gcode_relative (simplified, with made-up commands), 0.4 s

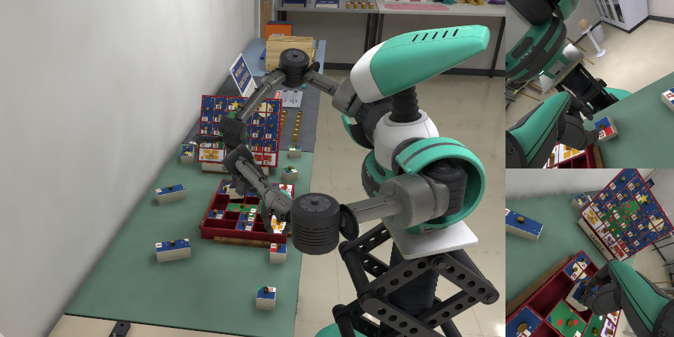R 470 -232 99, -9 15 -98, -7 -99 -15, 1, tips 15 35 125, 16 57 126, 7 44 68, -10 41 61, -21 40 55. L 376 30 92, 1 1 -100, 99 -14 0, 10, tips 15 -29 125, 15 -64 126, 7 -44 74, -10 -40 66, -22 -39 60. Base. Camera 533 1078 826, -8 -88 -46, -100 9 0

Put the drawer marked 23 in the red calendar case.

T1 G91 G1 X-1.0 Y2.0 Z-7.3 A-0.5 B0.0 C-2.3 S0.5
T2 G91 G1 X-2.0 Y0.0 Z-6.8 A0.0 B0.0 C0.0 S9.4
